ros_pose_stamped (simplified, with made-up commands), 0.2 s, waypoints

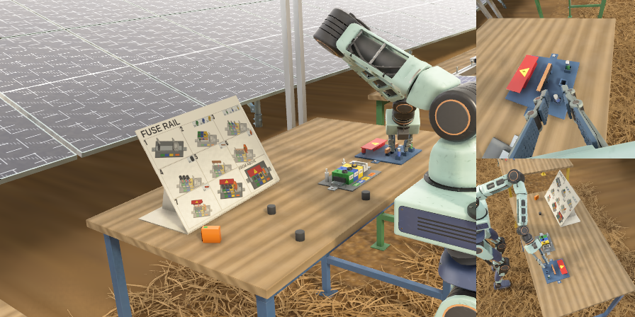R 414 -496 906, 35 -60 -72, -86 -51 1, 28. Base. Camera -370 1098 1491, 65 -69 -32, -74 -66 -8
pose: {position: {x: 0.4136, y: -0.4955, z: 0.9063}, orientation: {x: 0.808, y: -0.458, z: 0.321, w: 0.187}}
gripper: {position: 0.0278}
base: {forward: 0.0000, left: 0.0000, turn_left: 0.000}

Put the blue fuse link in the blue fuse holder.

pose: {position: {x: 0.4137, y: -0.4956, z: 0.9065}, orientation: {x: 0.806, y: -0.458, z: 0.325, w: 0.185}}
gripper: {position: 0.0000}
